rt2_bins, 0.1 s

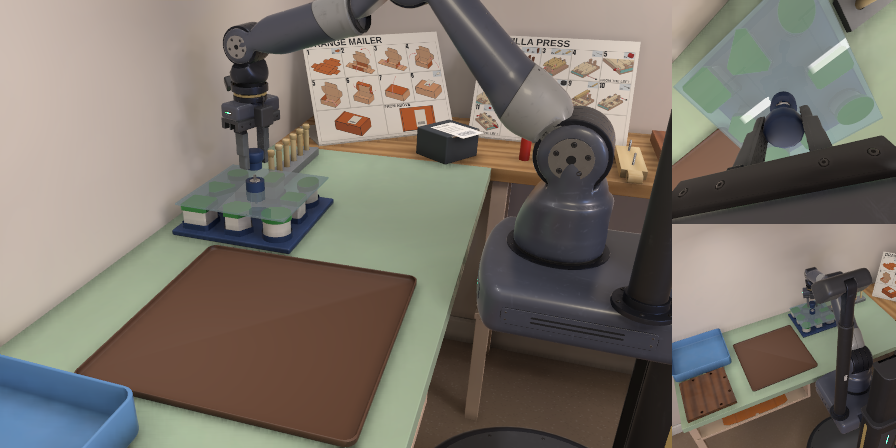R 643 -46 129, 1 -1 -100, -34 -94 0, 40. Base. Camera 112 972 537, 30 -85 -44, -94 -33 0

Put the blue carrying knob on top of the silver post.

0 128 128 124 128 128 128 194 128 128 128
